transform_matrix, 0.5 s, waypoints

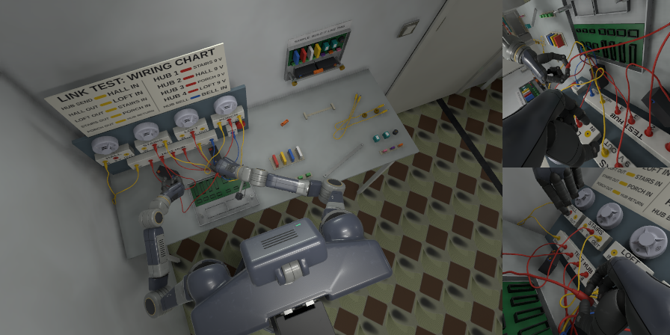R 542 89 140, 35 35 -87, 61 62 50, 1, tips 18 34 107, 19 55 108, 6 45 63, -10 43 56, -22 42 51. L 544 281 232, 93 8 -37, 8 92 39, 16, tips 15 -25 124, 15 -69 125, 6 -43 74, -10 -40 66, -21 -39 59. Base. Camera 17 76 1474, 34 -10 -93, -34 -94 -3
right matrix: -0.710 0.610 0.353 0.542 0.704 0.617 0.351 0.089 -0.003 0.498 -0.867 0.140; gripper: 0.001; thumb: 0.018 0.034 0.107; index: 0.019 0.055 0.108; middle: 0.006 0.045 0.063; ring: -0.010 0.043 0.056; little: -0.022 0.042 0.051
left matrix: -0.364 0.080 0.928 0.544 0.393 0.916 0.075 0.281 -0.844 0.392 -0.365 0.232; gripper: 0.016; thumb: 0.015 -0.025 0.124; index: 0.015 -0.069 0.125; middle: 0.006 -0.043 0.074; ring: -0.010 -0.040 0.066; little: -0.021 -0.039 0.059
base: 0.000 0.000 0.000

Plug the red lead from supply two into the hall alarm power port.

right matrix: -0.728 0.602 0.328 0.562 0.686 0.645 0.338 0.077 -0.008 0.471 -0.882 0.207; gripper: 0.000; thumb: 0.018 0.046 0.102; index: 0.022 0.041 0.097; ring: -0.010 0.043 0.055
left matrix: -0.027 0.120 0.992 0.510 0.828 0.560 -0.045 0.186 -0.561 0.820 -0.114 0.271; middle: 0.006 -0.044 0.074
